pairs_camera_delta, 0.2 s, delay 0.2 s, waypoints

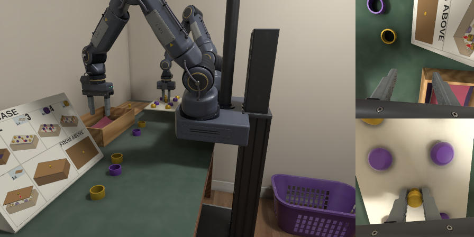R -74 -118 1484, -1 95 32, 98 8 -20, 23. L -314 -25 936, -1 95 31, -97 -8 22, 58. Base. Camera 464, 2 -95 -32

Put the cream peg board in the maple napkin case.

R: position x=-30 y=-19 z=-38 rotation rx=+0.1 ry=-0.2 rz=+0.7 grip=-9 | L: position x=+0 y=+0 z=-1 rotation rx=+0.0 ry=+0.0 rz=-0.1 | base forward=+0 left=-1 turn_left=+0.0
